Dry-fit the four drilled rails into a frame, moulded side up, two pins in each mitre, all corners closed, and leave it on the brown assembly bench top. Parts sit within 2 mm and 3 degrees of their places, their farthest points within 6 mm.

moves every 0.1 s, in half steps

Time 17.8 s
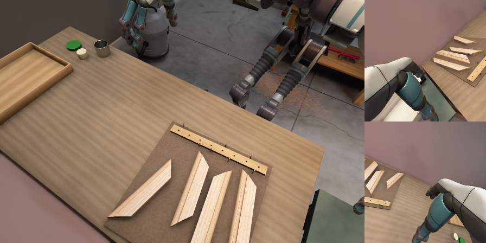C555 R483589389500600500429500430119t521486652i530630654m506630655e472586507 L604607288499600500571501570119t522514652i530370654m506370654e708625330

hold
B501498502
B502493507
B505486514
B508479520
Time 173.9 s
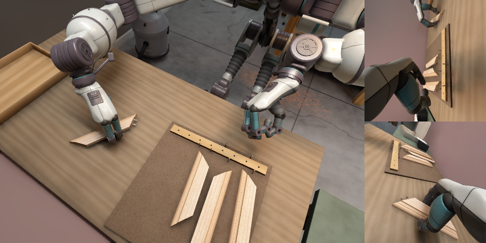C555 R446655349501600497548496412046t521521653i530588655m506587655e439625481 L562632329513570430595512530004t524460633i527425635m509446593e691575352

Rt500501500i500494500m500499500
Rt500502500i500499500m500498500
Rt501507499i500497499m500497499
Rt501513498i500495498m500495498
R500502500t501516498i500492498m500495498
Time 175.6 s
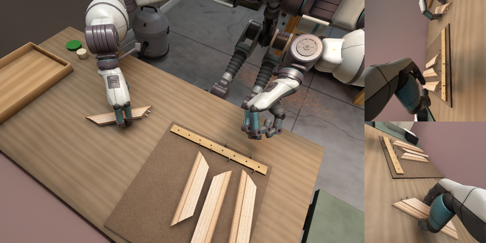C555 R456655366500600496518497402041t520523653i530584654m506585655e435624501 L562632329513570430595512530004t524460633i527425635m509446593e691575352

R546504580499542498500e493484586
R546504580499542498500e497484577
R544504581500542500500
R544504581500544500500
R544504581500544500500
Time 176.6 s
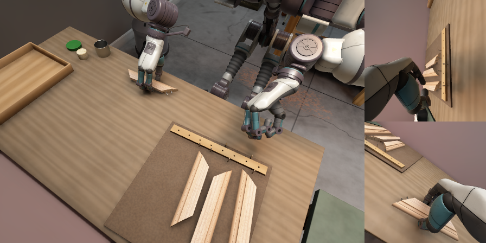C555 R476655403498600496453496412041t521523653i530584655m506585655e435620530 L562632329513570430595512530004t524460633i527425635m509446593e691575352

R516504530503516501500 L500500500
R511504519503510501500t502514498
R505504509
hold
R498504501500500500500
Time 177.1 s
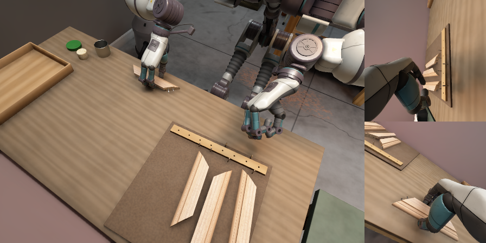C555 R478655408498600497446496416041t521523653i530584655m506585655e435619531 L562632329513570430595512530004t524460633i527425635m509446593e691575352

hold
hold
R500500500t501511499i499493499m500495499
R500496500t500504500i500498500m500498500
Rt500500499i500501500m500501500
Rt500500499
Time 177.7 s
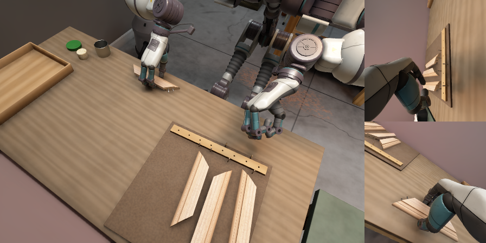C555 R478655408498600497446496416043t521522653i530585655m506585655e435619531 L562632329513570430595512530004t524460633i527425635m509446593e691575352

Rt500499500i500501500m500501500
Ri500501500m500501500
Rt500497501i500503500m500503500
Rt500495500i500508500m500508500
Rt500493500i500511500m500512500
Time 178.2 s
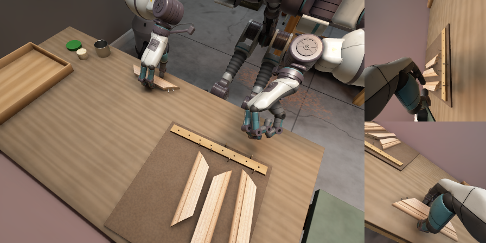C555 R478655408498600497446496416053t521518653i530591655m505591655e435619531 L562632329513570430595512530004t524460633i527425635m509446593e691575352

Rt500496500
Rt500499500m500505499
Rt500502500
R500494500t500506500i500497500m500496500
R500478500t500504500i500498500m500499500
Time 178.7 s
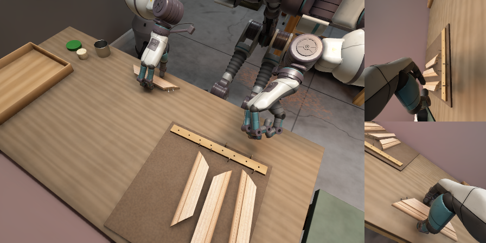C555 R478654408498600497446496416058t521518653i530596655m505597655e435618531 L562632329513570430595512530004t524460633i527425635m509446593e691575352

R502458499t500501500i500499500
R502440495500498500500t500503500i500498500m500498500
R505436479500490500500i500497500
R511454446500474500500t500500499i500499500m500499500e494492451
R520480416502458499500t500501500m500499500e494502430
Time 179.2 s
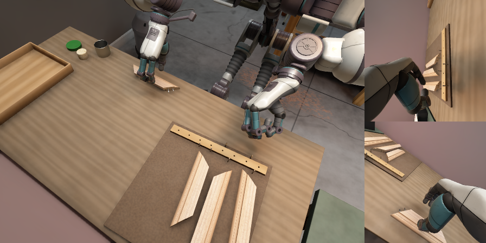C555 R480641400498600497457496410053t521520653i530594655m506595655e434616524 L562632329513570430595512530004t524460633i527425635m509446593e691575352

R526494397500448500500
R527500392500446500500
R526500390499446498500
R526502390497446499500
R528502389497444499500e513512404
